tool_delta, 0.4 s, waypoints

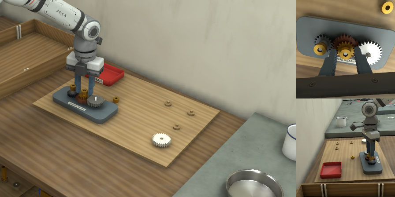R -133 869 1369, 0 100 0, 96 0 -28, 33. Base. Camera 948, 5 54 84, 100 -9 0

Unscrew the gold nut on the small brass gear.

R500500501500500500478 B500500500
